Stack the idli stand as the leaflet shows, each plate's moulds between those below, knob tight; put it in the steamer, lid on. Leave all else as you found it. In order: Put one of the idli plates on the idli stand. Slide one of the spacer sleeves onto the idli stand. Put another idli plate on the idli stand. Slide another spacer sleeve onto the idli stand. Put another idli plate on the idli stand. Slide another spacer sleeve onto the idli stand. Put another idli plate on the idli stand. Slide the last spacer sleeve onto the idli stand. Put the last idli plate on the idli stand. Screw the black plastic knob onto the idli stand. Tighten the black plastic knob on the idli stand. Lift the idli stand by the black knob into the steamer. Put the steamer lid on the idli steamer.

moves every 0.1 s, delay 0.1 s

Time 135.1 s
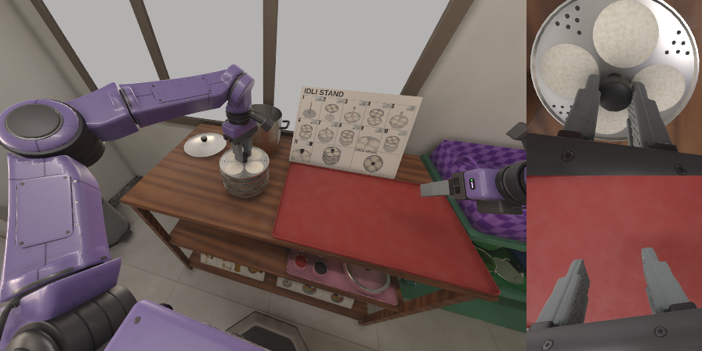C545 R598583317505582557600500492053e630567215 L481596364500600500430500429030e416543310 E517545

L500500498500572500500
L499500498500555500500
L499500499500532500500
hold
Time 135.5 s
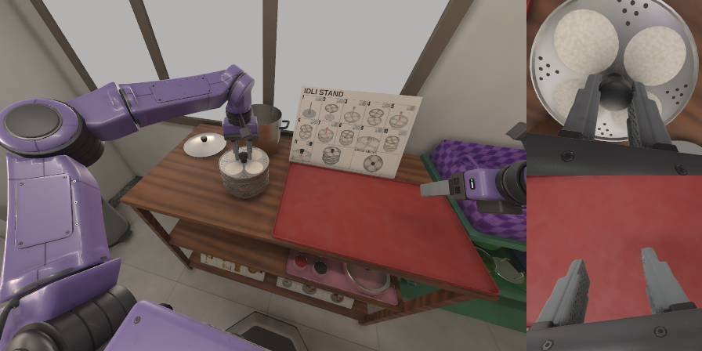C545 R598583317505582557600500492053e630567215 L481596364500600500400500504030e416542310 E517545

L499500500500504500500
hold
hold
hold
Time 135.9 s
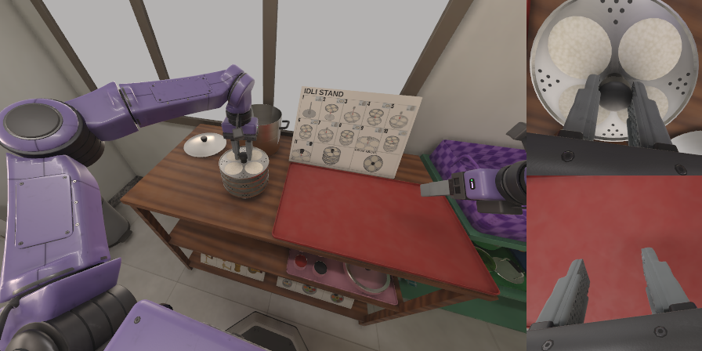C545 R598583317505582557600500492053e630567215 L481596364500600500401500511030e416542310 E517545

L499500500500499500511
hold
hold
hold
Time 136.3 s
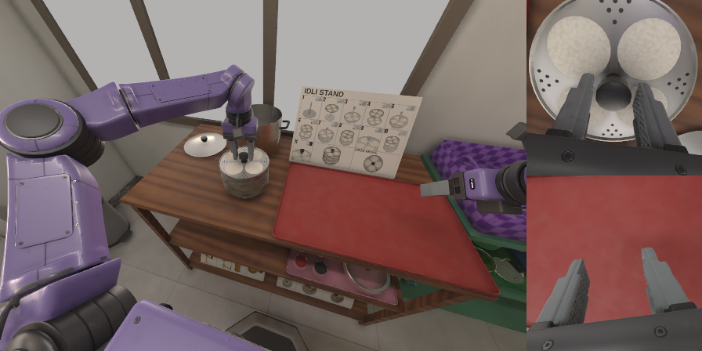C545 R598583317505582557600500492053e630567215 L481596364500600500401500511041e416542310 E517545

L500500500500492500500
L500500500500473500500
L500500499500453500500
L500500499500439500500
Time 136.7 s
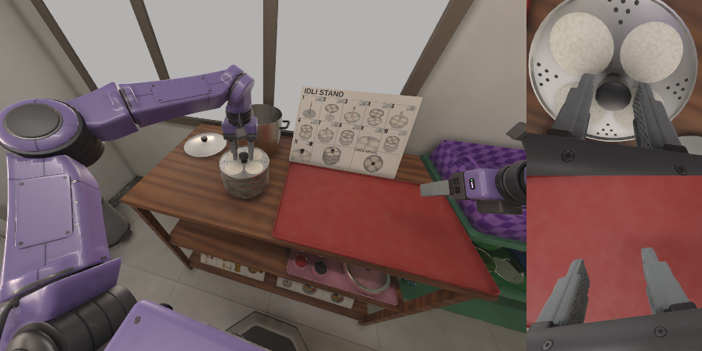C545 R598583317505582557600500492053e630567215 L481596364500600500401500488041e416542310 E517545

L500500499500434500500
L500500500500433500500
L500500500500432500500
L500500500500432500500
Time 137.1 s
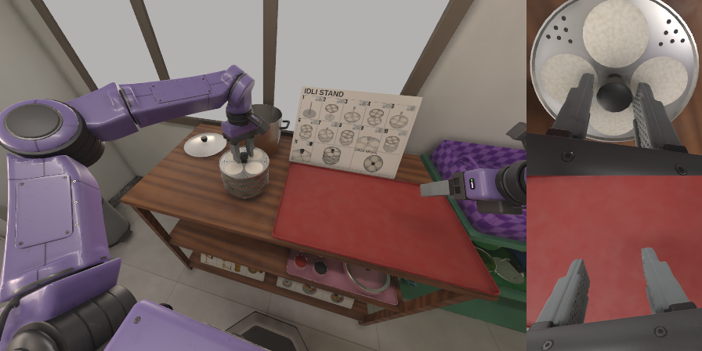C545 R598583317505582557600500492053e630567215 L481596364500600500436500423041e416543310 E517545

L501500500500432500500
L501499500500433500500
L501499500500433500500
L500499500500432499500
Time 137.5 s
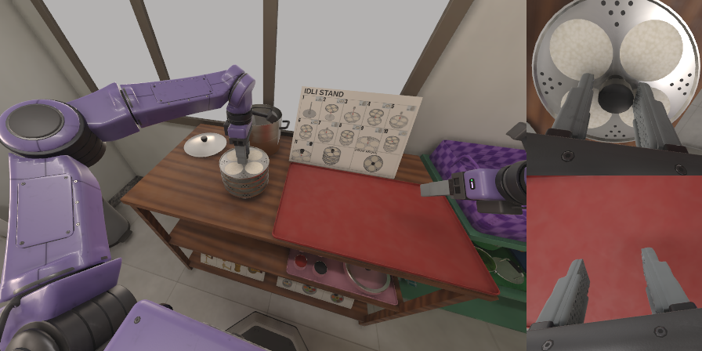C545 R598583317505582557600500492053e630567215 L481596364500600500506500400041e416543311 E517545

L500500499500432499500
L500500499500432500500
L500500500500433500500
L501500500500433500500
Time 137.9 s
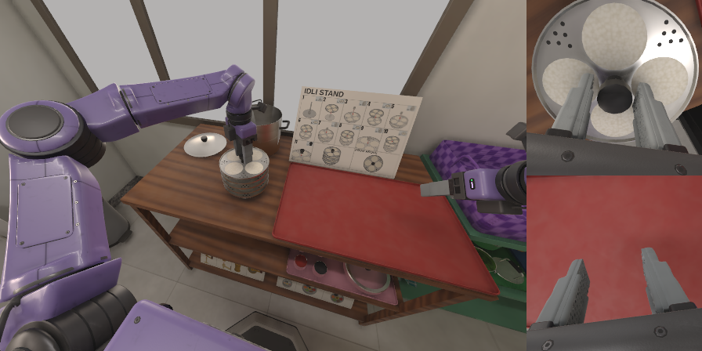C545 R598583317505582557600500492053e630567215 L481596363500600500567500426041e416543311 E517545

L501500500500432500500
L500500500500432500500
L500500500500432500500
L500500500500432500500
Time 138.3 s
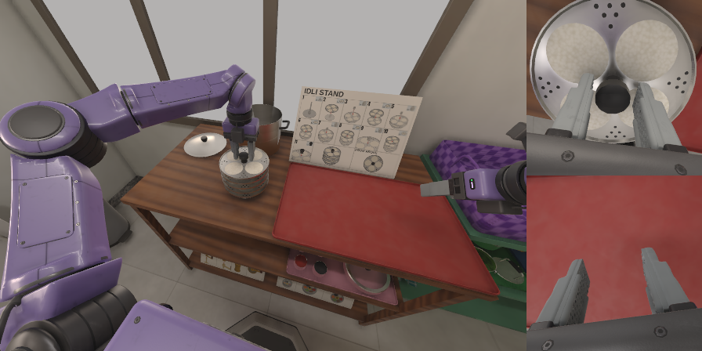C545 R598583317505582557600500492053e630567215 L481596364500600500600500502041e416544311 E517545

L500500499500440500500
L500500499500460500500
L500500499500480500500
L500500500
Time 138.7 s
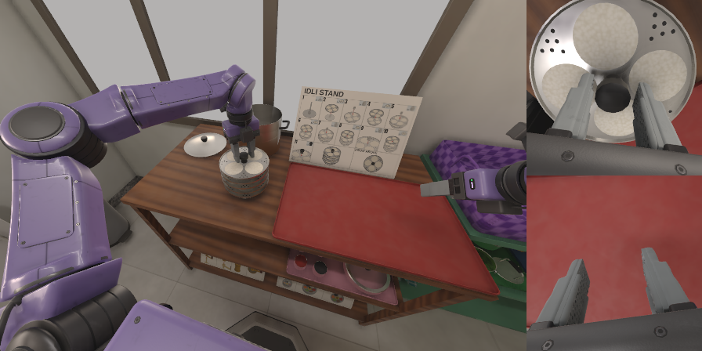C545 R598583317505582557600500492053e630567215 L481596363500600500585500553041e416544311 E517545

L500500500500499500460
hold
hold
hold
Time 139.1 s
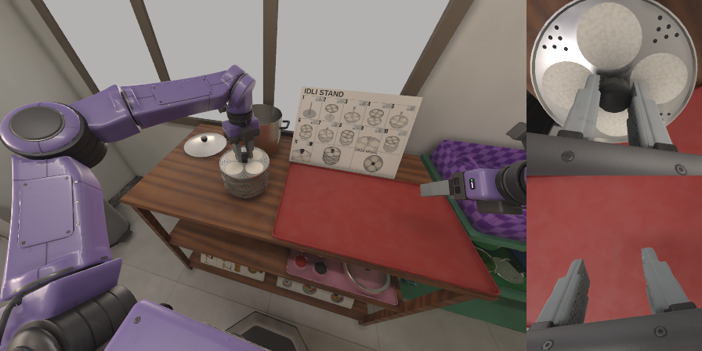C545 R598583317505582557600500492053e630567215 L481596363500600500585500553030e416544311 E517545

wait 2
L500501500500508500500
L500504500500527500500
L500507500500546500500
L500510500500559500500
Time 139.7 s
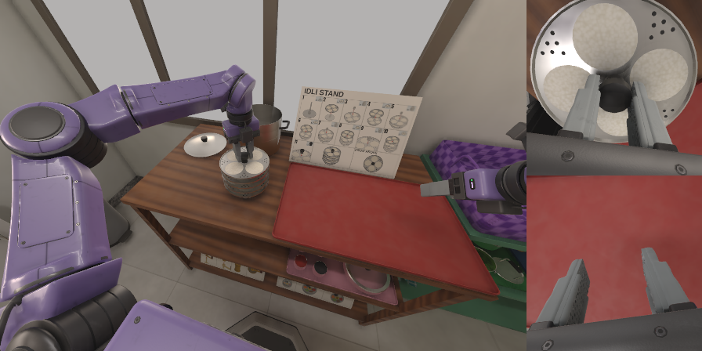C545 R598583318505582558600500492053e630567215 L481596364500600500594500533030e416544311 E517545

L500513500500565500500
L500514500500567500500
L500514500500567500500
L500514500499567501500
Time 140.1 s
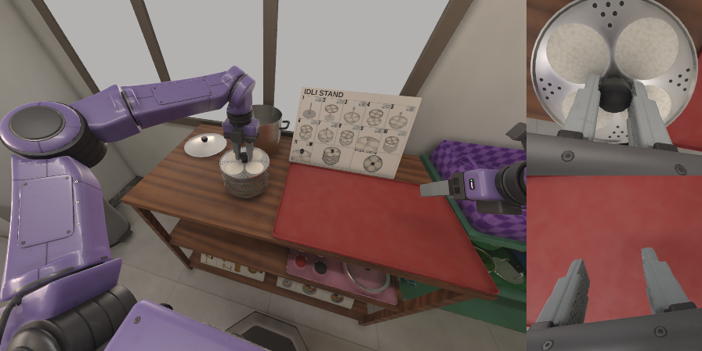C545 R598583318505582558600500492053e630568216 L481596364501600501593500462030e416544312 E517545

L500513500499567501500
L500513500499567501500
L500512500499567501500
L500512500499567501500
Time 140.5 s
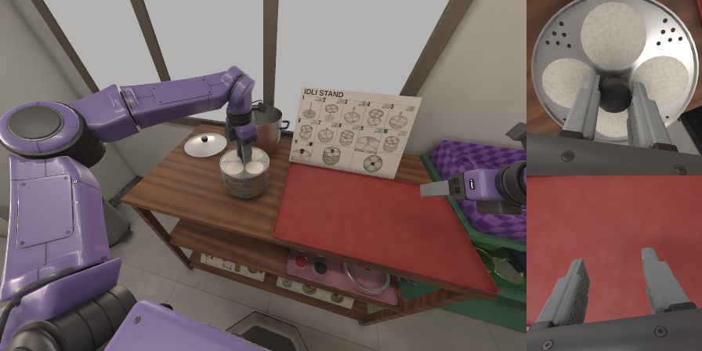C545 R598583318505582558600500492053e630567216 L481596364501600501542501409030e416543311 E517545

L500512500499568501500
L500511500500568502500
L500511500500565502500
L501510500500559501500
